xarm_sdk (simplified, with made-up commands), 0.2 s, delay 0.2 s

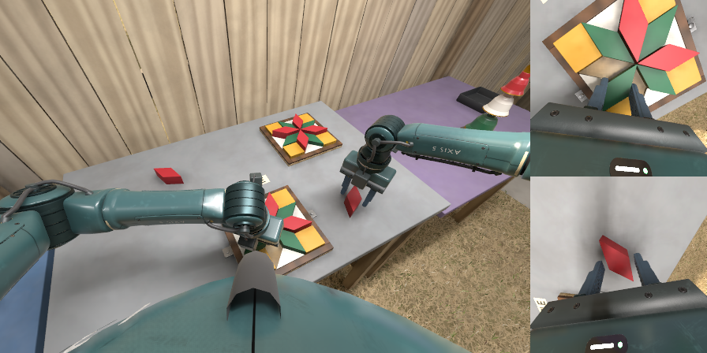R 482 -260 41, 0 0 -100, -67 -74 0, 53. L 366 3 45, 24 -9 -97, -35 -94 0, 37. Base. Head -2 48. Camera 108 -3 543, 67 -2 -74, -3 -100 0
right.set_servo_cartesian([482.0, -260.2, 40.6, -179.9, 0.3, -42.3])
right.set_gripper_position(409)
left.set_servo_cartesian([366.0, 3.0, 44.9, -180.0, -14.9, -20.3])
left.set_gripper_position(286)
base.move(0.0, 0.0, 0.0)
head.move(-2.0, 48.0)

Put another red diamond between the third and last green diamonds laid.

right.set_servo_cartesian([482.2, -260.4, 36.3, -180.3, -0.1, -42.3])
right.set_gripper_position(68)
left.set_servo_cartesian([364.7, 3.5, 34.5, -180.0, -14.9, -20.3])
left.set_gripper_position(0)
base.move(0.0, 0.2, 0.0)
